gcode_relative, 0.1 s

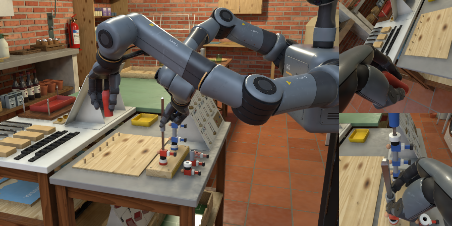R 557 -74 194, 55 -19 -81, -50 -85 -14, 4, tips 17 31 124, 25 60 125, 6 44 67, -13 41 59. L 701 207 341, 0 1 -100, -55 83 0, 15, tips 17 -33 123, 25 -63 124, 6 -65 124, -14 -59 121. Base. Camera 520 1105 586, 2 -96 -29, -100 -2 0

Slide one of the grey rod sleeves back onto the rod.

T1 G91 G1 X-0.3 Y0.0 Z-18.2 A0.0 B0.0 C0.0 S0.0
T2 G91 G1 X0.0 Y0.0 Z0.0 A0.0 B0.0 C0.0 S0.0
